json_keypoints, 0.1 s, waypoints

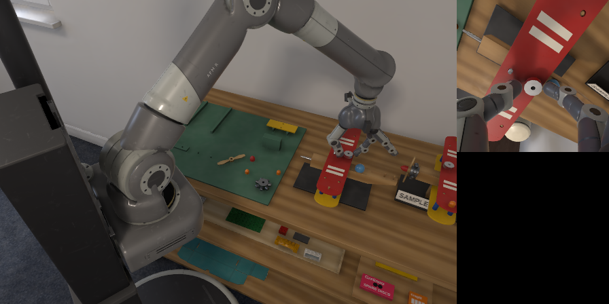R 675 -68 932, 0 0 -100, 87 -50 0, 30, tips 0 -28 176, 30 123 158, 0 25 178, -30 124 157. Base. Camera -50 -518 1636, 40 63 -67, 84 -55 -2
{"arm": {"points": [675.0, -67.7, 1051.6, 653.3, -55.5, 931.6, 696.5, -80.4, 931.6], "thumb": [0.0, -27.8, 175.8], "index": [30.3, 123.3, 158.2], "middle": [0.0, 25.4, 177.7], "ring": [-30.3, 124.4, 157.3]}, "base": [0.0, 0.0, 0.000]}

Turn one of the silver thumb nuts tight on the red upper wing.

{"arm": {"points": [675.2, -67.5, 1051.7, 650.5, -70.5, 931.6, 700.3, -65.1, 931.7], "thumb": [0.0, -28.0, 175.8], "index": [30.3, 125.5, 156.2], "middle": [0.0, 25.5, 177.6], "ring": [-30.3, 124.9, 156.6]}}
